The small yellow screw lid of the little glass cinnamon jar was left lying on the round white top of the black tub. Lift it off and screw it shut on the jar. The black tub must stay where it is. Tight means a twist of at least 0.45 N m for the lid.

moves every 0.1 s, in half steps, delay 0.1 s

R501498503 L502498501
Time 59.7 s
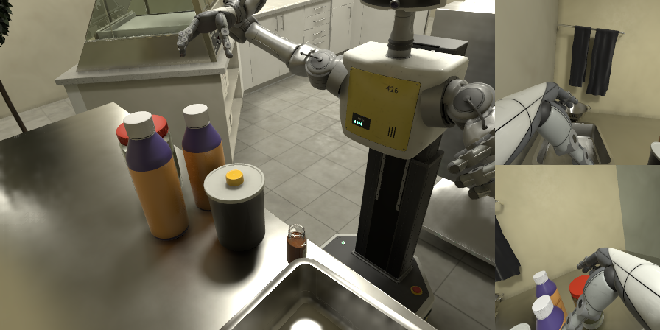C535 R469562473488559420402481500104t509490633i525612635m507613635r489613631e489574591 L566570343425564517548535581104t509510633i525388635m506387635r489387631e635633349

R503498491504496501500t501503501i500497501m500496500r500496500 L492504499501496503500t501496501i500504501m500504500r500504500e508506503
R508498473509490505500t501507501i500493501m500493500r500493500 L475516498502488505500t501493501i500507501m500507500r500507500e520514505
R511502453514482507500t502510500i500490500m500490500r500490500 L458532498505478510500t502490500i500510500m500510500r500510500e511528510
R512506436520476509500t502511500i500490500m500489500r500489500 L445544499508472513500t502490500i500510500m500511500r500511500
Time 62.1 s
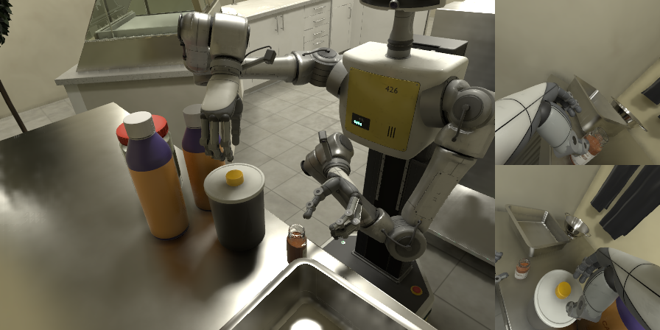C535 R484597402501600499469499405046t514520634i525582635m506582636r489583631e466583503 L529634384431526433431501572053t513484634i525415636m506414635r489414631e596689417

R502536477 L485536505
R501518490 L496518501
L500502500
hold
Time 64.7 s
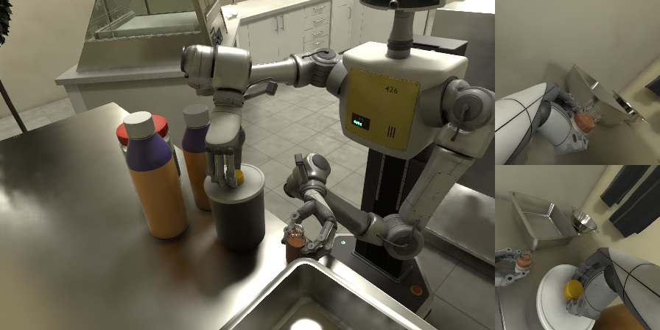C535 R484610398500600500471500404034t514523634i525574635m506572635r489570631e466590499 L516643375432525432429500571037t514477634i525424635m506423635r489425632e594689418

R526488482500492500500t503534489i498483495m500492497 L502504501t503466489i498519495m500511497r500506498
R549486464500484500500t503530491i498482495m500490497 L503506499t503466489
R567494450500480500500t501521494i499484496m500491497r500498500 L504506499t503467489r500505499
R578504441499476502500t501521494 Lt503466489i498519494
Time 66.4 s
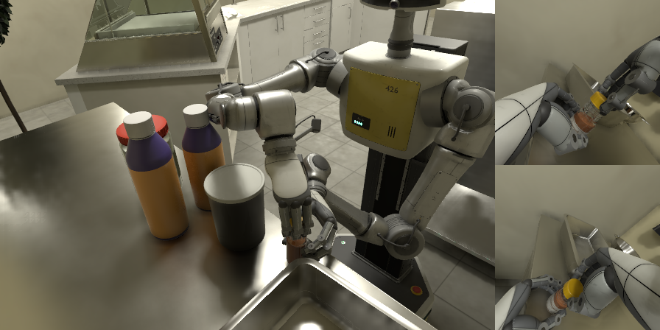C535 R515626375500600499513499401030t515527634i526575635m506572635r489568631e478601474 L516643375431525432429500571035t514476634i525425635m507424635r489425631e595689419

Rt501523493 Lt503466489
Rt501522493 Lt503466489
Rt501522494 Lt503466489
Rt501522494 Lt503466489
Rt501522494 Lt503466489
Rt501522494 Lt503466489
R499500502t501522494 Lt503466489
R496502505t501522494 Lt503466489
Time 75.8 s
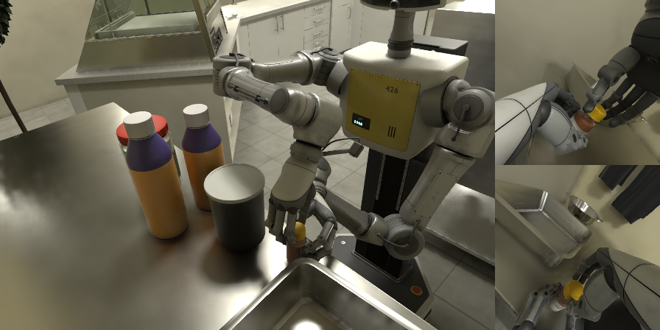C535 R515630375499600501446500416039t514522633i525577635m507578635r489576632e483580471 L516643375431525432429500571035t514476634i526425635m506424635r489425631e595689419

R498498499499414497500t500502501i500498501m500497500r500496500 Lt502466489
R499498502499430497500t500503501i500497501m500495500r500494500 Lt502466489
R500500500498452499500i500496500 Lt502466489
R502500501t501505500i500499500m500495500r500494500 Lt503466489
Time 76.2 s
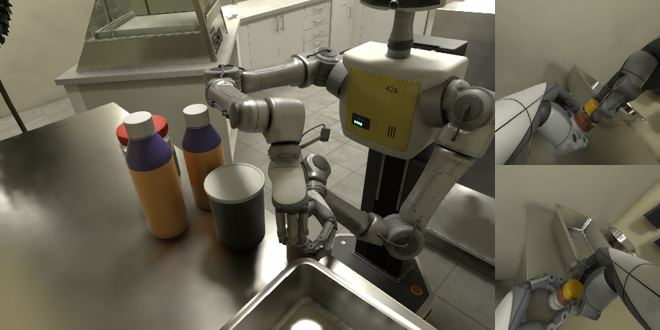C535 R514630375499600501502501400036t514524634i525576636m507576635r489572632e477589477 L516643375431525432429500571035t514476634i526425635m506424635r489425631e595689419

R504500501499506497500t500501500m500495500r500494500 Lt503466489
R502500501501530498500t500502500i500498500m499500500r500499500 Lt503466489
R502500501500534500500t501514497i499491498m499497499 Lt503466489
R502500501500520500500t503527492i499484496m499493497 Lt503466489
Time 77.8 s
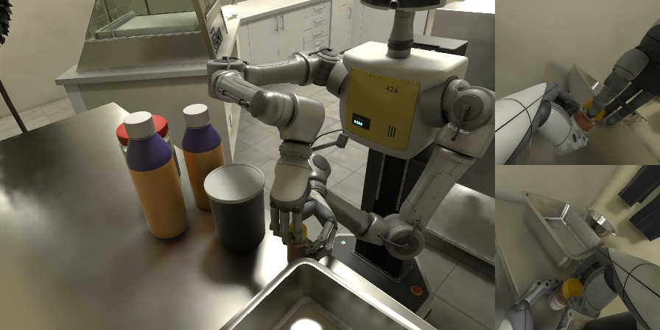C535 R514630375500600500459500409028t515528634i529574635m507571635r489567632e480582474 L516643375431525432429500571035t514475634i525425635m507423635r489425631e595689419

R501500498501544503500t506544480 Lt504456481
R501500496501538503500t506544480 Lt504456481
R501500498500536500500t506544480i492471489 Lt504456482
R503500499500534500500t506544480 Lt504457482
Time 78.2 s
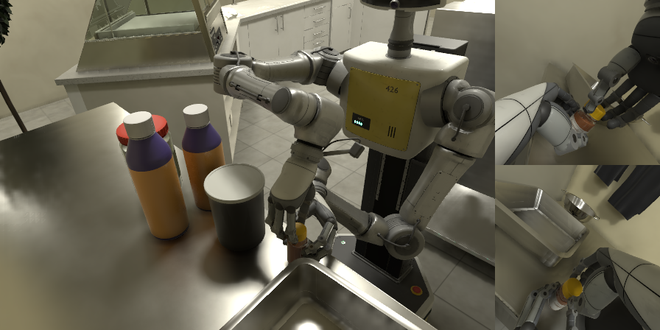C535 R515630375500600500431500428028t515528634i530573635m507571635r489567632e487577467 L516643375431525432430500571035t515474633i525424636m507423635r489424631e595689419

R501500498499532502500t506544480e521502476 Lt504457481m499516494
R501500498499530502500t506544480 Lt504457482
R501500498500532500500t506544480 Lt504457482i497529489
R498500499500528500500t506544480 Lt504458482
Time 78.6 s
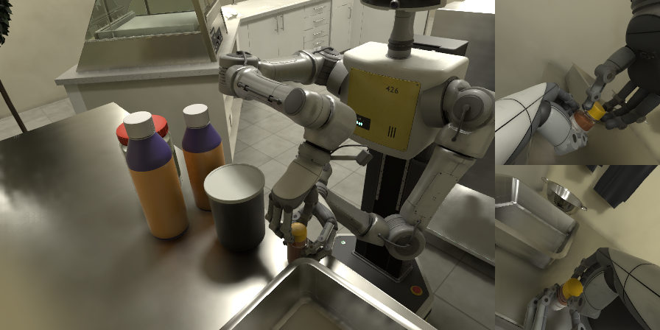C535 R515630375500600500419500441029t515528634i527574636m507571635r489567632e489577464 L516643375431525433430500572035t515474633i525423636m507423636r489423631e595689418

R498500499499522502500t506545479i495470488 Lt504458482m499517494
R498500499499516502500t506544479 Lt504458482
R498500499500516500500t506545479 Lt504458482
R498500499500516500500t506544479 Lt504458482
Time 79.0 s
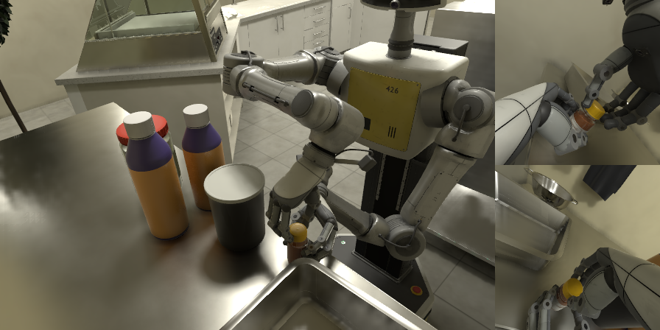C535 R515630375500600500412500453029t515528634i527574636m507571635r489567632e492576462 L516643375430525433431500572035t515474633i524423636m506422636r489423631e595689418

R498500499499514502500t506544480 Lt503458483i498530489
R498500499499514502500t507545479 Lt503458483
R498500499500514500500t507545479 Lt503458483
R498500499500514500500t507545479 Lt503458483
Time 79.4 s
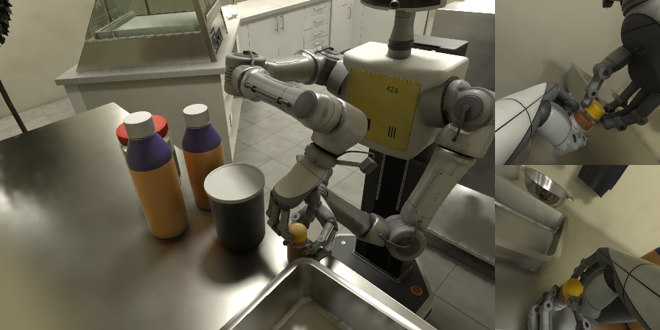C535 R515630375500600500409500458029t515528634i527574636m507571635r489567632e493576461 L516643375430525433431500572034t515473633i526423636m506422636r489423631e595689418

R498500499499514502500t507544480 Lt503458483
R498500499499514502500t507545479 Lt503458483
R498500499500514500500t507545479 Lt503458483
R496500499500514500500t507545479 Lt503458483
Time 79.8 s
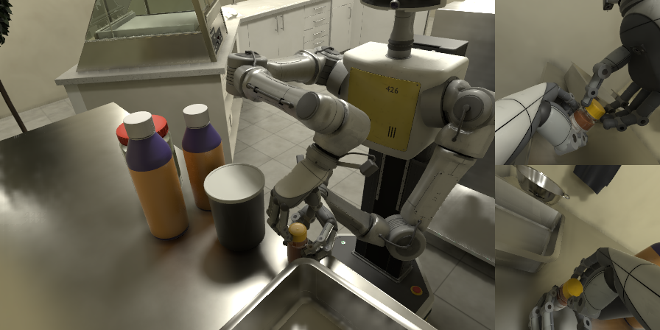C535 R515630375500600500407500463029t515528634i527574636m507571635r489567632e495576459 L516643375430525433431500573034t515473633i527423636m506422636r490423631e595689418

Rt507545479 Lt503458483
Rt507545479 Lt503459483
Rt507545479i494470488 Lt503459483
Rt507545479 Lt503459483
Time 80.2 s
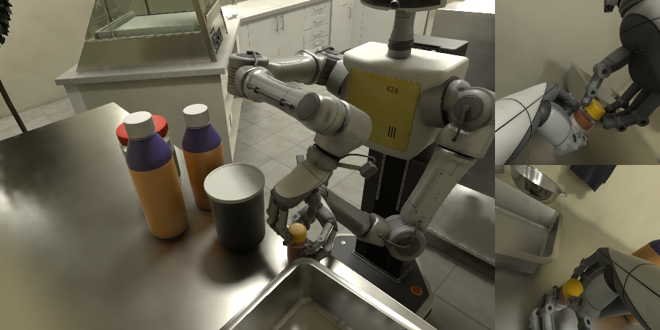C535 R515630375500600501406500466029t515528634i527574636m507571635r489567632e495576459 L516643375430525433431500573034t515473633i527423636m506422636r490423631e595689418

R499498502500500500500t507545479 Lt503459483
Rt507545479i497470488 Lt503459483
R499498502t507545479 Lt503458483
Rt507545479 Lt503458483
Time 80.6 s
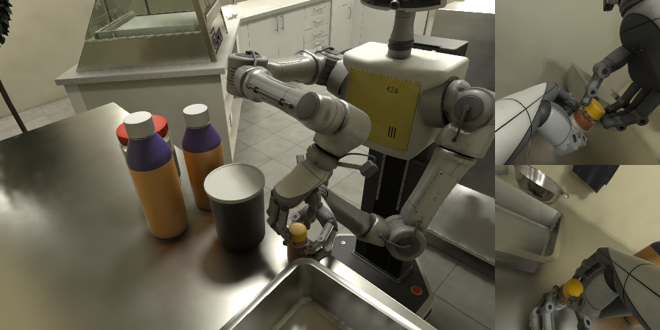C535 R515630375500600501407501463029t515528634i524574636m506571635r489567632e495576460 L516643375430525433431500573034t515474633i527423636m506422636r490422631e595689418

R501498503500500500500t507545480 Lt503459483
Rt507545480m500487495 Lt503459483
Rt507545480 Lt503459483
Rt507545479 Lt503459483
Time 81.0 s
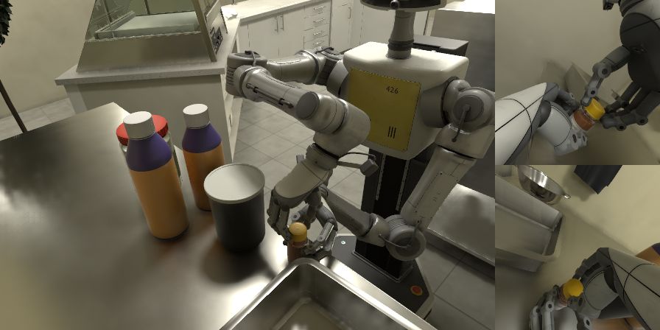C535 R515630376500600501408500461029t515528634i524574636m506571635r489567632e494576460 L516644375430525433431500572034t515474633i527424636m506422636r490422631e595689418

R500498500t506545479 Lt503459483
R498498499500506500500t503525493i499484496m500493498 Lt501478494i497516496m500509497r500504499
R496498499499510502500t500501500i500499500m500499500 Lt500500501i500501500m500501500r500500501
Rt500499500i500501500m500501500r500501500 L503502503t500501500i500499500m500499500r500499500
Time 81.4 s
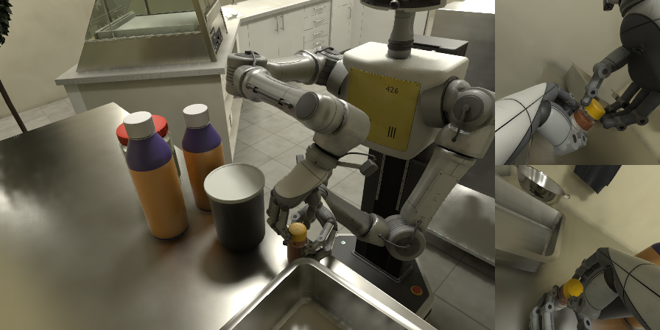C535 R515630375500600501407500462030t515527634i524574636m506571635r489567632e494576460 L516644375430525433431500572035t515474633i526423636m507422636r490422632e595689418

R498500499500504500500 L501500503
R500500500500498500500t500501500i499502500m500502500r500502500 L501498503t500500499i500500499m500499499r500499499
R501500503500496500500t500501500m500502500r500502500 L501496503i500500499m500499500r500499500
R501492503t500497499i499505500m500505500r500506500 L504494506500498500500t499504500i500496500m500495500r500495500
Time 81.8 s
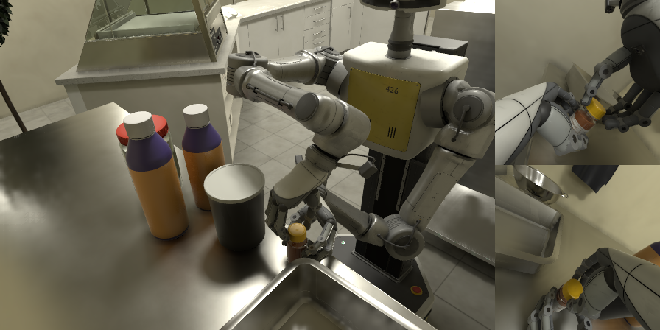C535 R515630375500600500407500463035t514524634i524576636m506573635r489569632e495576459 L516644375431526432430500571040t514477633i527421636m507420636r490421631e595689419

R501480503t499494499i500507500m500508500r500512500 L506494506t499508500i499492500m500493500r499492500
R501468503495496502500t500497499i501504500m500505500r500509500 L512494513t498511501i498490500m500491500r499490500
R502462505489492507500t499497500i501505500m500505500r500508500 L524492521t498511500i498491499m500490499r499490500
R505456510481488510500m500504500r500505500 L532490530t498510500i499491499m500490499r500489500
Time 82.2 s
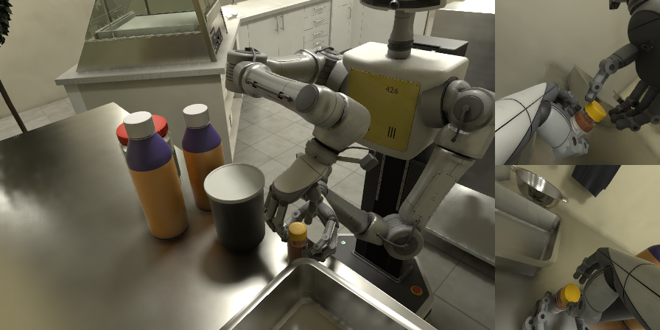C535 R514625375498600497408497460045t514520633i524583636m506580635r489580632e494572461 L518643377432526432429500571060t512487634i525411636m507411636r489410632e595689420

R507448517474482512500t499496500i501507499m500507500r500507500 L533492533t499507500i500493500m500492500
R508444524472480513500t499493500i501508499m500509500r500508500 L533490533m500496500r500496500e509506510
R508444531469480514500t498491500i500510500m500510500r500510500 L533488533m500499500e508504507
R511448536469480514500t498489500i500511500m500511500r500511500 L533486531e503502497
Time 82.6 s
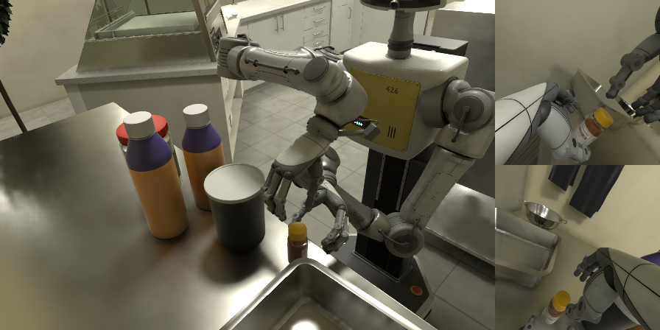C535 R515615378491598480414482452058t513515634i525590635m506588635r489588632e490567468 L524641383432526432429500571074t511494634i525404635m507403635r489403632e597691422

R512454543471480515500i500506500m500506500 L532482530e498498493
R515462548471480515500t499496500i500502500m500503500 L530478528e495498496
R516468555471480515500i500499500 L528476527e492496504
R515476552474482514500i500498500 L525476524e489496502
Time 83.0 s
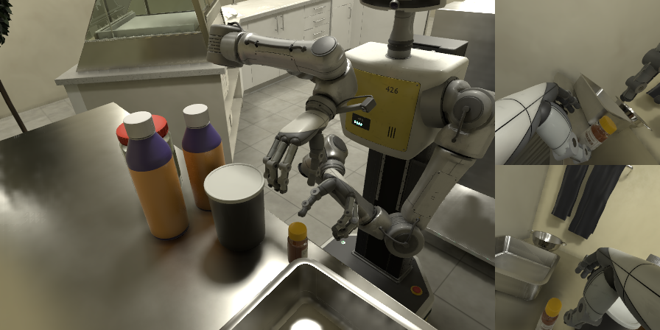C535 R518605387485588455427459446075t511506634i525598635m506596635r489597632e481562483 L531637390432526432429500571074t511494634i525404636m507404635r489403632e597691423

R512482543480486510500 L519478518e487494495
R508492526487490506500 L513486511e490494492
R505498510
R504500501
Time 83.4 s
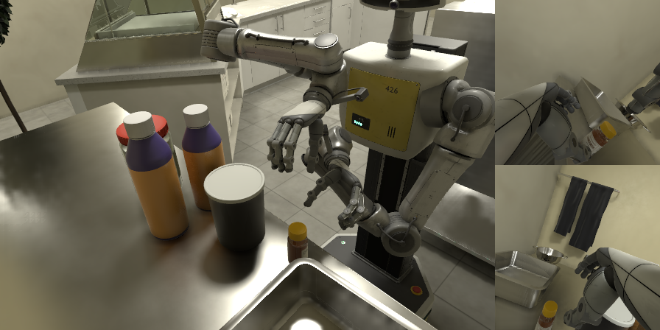C535 R519603392485581444433450445074t511506634i525596635m506596635r489597632e478561489 L534634393432526432429500571074t511494634i525404636m507404635r489403632e595690422

hold
hold
hold
hold
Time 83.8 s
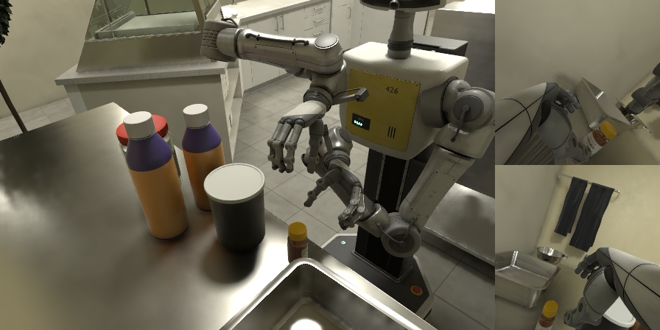C535 R519603392485582444433450445074t511506634i525596635m506596635r489597632e478561489 L534634392432526432429500571074t511494634i525404636m507404635r489403632e595690422

L501498503
hold
L501498503
hold
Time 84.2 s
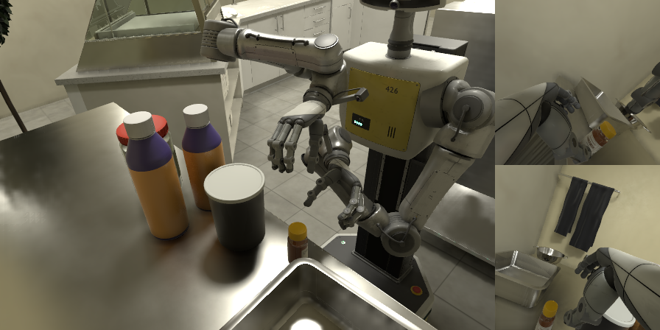C535 R519603392485582444433450445074t511506634i525596635m506596635r489597632e478561489 L534634393432526432429500571074t511494634i525404636m507404635r489403632e595690422

hold
hold
hold
hold
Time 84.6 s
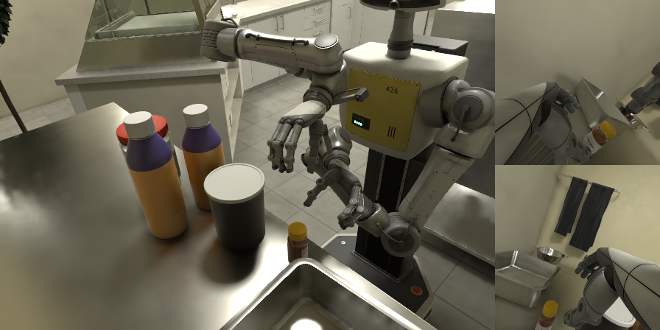C535 R519603392485582444433450445074t511506634i525596635m506596635r489597632e478561489 L534634393432526432429500571074t511494634i525404636m507404635r489403632e595690422

done
